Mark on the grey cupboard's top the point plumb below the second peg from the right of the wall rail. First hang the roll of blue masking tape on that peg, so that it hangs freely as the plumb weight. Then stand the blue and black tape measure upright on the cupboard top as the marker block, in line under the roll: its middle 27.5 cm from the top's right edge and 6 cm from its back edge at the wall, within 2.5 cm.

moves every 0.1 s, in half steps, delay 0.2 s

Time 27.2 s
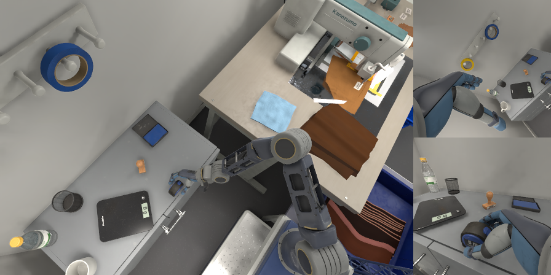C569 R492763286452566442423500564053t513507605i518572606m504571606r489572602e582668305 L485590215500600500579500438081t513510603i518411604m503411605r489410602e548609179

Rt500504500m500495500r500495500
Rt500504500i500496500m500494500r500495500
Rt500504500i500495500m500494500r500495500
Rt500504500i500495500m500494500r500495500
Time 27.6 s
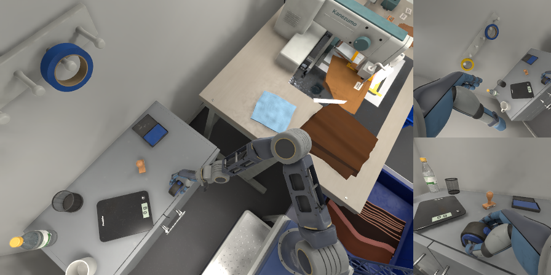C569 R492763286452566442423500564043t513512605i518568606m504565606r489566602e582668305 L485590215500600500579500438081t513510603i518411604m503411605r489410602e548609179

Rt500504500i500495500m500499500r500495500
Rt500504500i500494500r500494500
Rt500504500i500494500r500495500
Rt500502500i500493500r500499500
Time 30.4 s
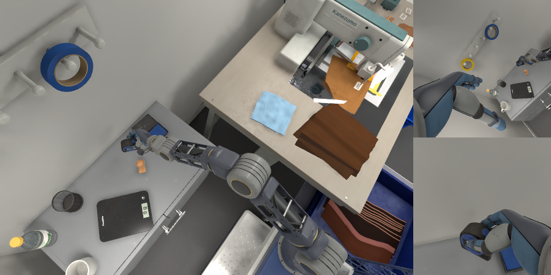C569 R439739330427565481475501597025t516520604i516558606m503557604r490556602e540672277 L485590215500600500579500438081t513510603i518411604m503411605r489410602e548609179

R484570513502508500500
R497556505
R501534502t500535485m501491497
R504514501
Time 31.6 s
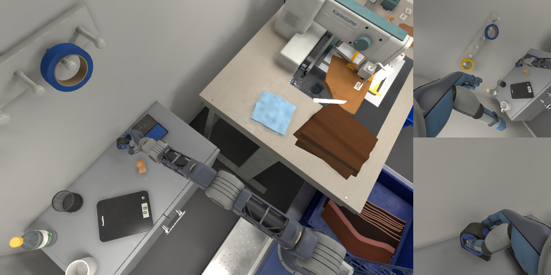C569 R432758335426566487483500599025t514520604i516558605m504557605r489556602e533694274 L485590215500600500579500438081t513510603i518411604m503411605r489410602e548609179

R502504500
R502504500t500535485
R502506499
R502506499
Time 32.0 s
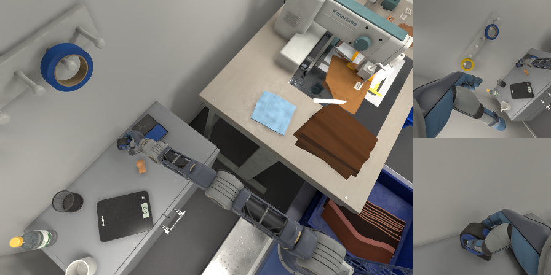C569 R432760335426566487483500599026t514520604i516558605m504558605r489557602e533696274 L485590215500600500579500438081t513510603i518411604m503411605r489410602e548609179

R502506499
R502506499
R502506499
R502506500
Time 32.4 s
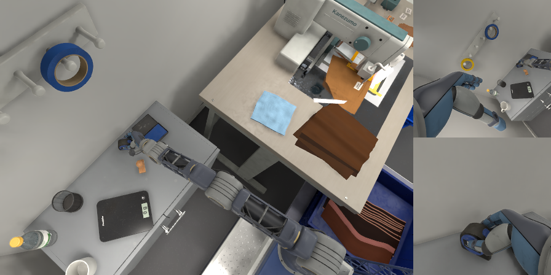C569 R432762335426566487483500599026t513519604i516558605m504558605r489557602e533698274 L485590215500600500579500438081t513510603i518411604m503411605r489410602e548609179

R502508499
R502496499500500500500
hold
hold
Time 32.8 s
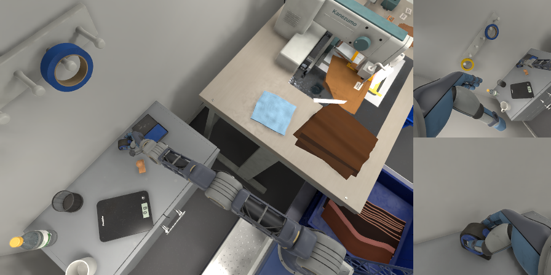C569 R432763335425565488483499599026t513519604i516558605m504558605r490557602e533698274 L485590215500600500579500438081t513510603i518411604m503411605r489410602e548609179

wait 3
R502498499t500531488i501480493m500492497r500496499
R502498499500500498500t499514497i501491498m500497499r500498500
Rt500499500i500501500m500501500r500501500
Rt500498500i499503500m500503500r500503500
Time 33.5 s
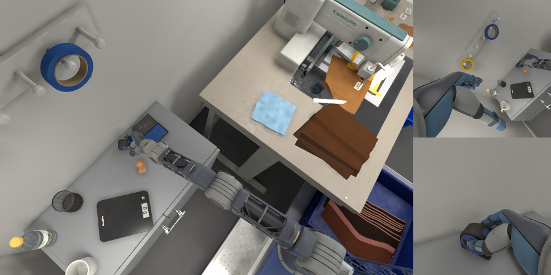C569 R432763335426566488483499599026t512519605i517558606m503558605r489558602e533698274 L485590215500600500579500438081t513510603i518411604m503411605r489410602e548609179

Rt501496499i499505500m500505500r500505500
Rt500488499i499514499m500513500r500512500
Ri501511499m500511500r500511500
Rt500493500i501508500m500507500
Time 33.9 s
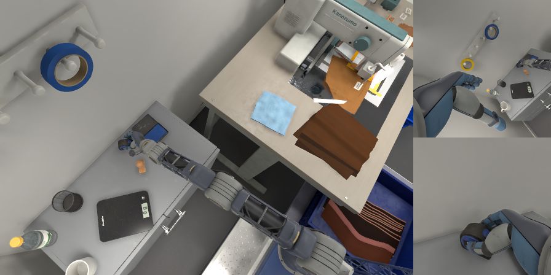C569 R432763335426566488483499599037t513514604i516563606m503564605r489563602e533698274 L485590215500600500579500438081t513510603i518411604m503411605r489410602e548609179

Rt500499500i502502500
hold
R502496499
R510490500
R522480503
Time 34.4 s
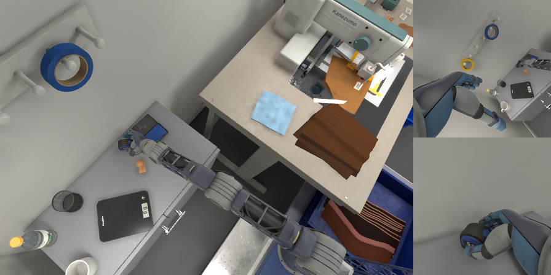C569 R432763335426566487483500599051t512507604i518571605m503571605r489571602e533698274 L485590215500600500579500438081t513510603i518411604m503411605r489410602e548609179

R533468506
R542460506
R548448508
R549440508
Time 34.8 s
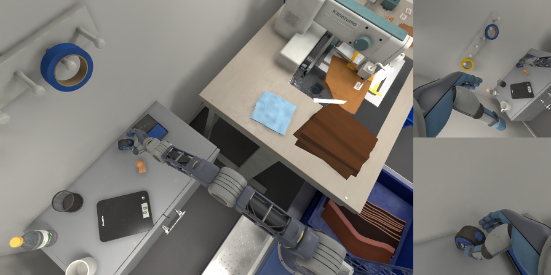C569 R439757336426566488483499599051t512507604i518571605m503571605r489571602e536685277 L485590215500600500579500438081t513510603i518411604m503411605r489410602e548609179

R549432508t500501500
R550426506
R546426507
R540436506
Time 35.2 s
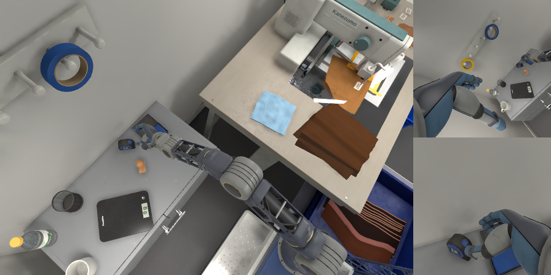C569 R449742338426566488483499599051t512508604i518571605m503571605r489571602e545667280 L485590215500600500579500438081t513510603i518411604m503411605r489410602e548609179

R530454503
R522468503
R512482501
hold
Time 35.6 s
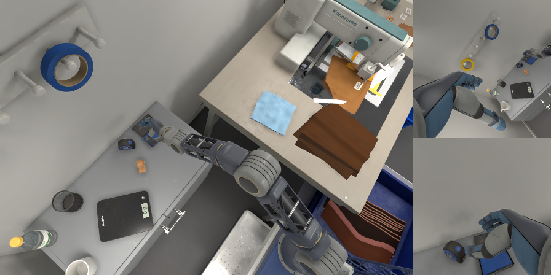C569 R456732339426566488483499599050t512508604i518571605m503571605r489571602e551657281 L485590215500600500579500438081t513510603i518411604m503411605r489410602e548609179

hold
hold
hold
hold
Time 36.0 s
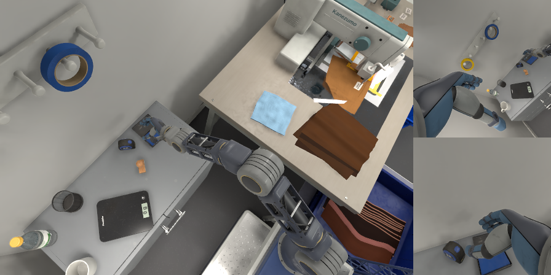C569 R457731339426566488483500599050t512508604i518571605m503571605r489571602e552656281 L485590215500600500579500438081t513510603i518411604m503411605r489410602e548609179

hold
hold
hold
hold
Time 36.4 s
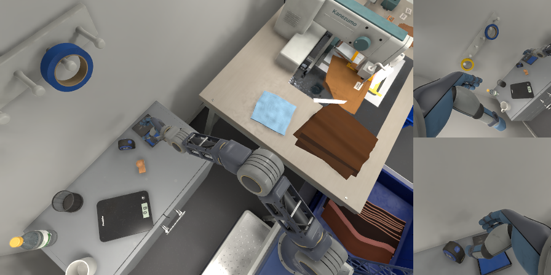C569 R457731339426566488483500599050t512508604i518571605m503571605r489571602e552656281 L485590215500600500579500438081t513510603i518411604m503411605r489410602e548609179

done
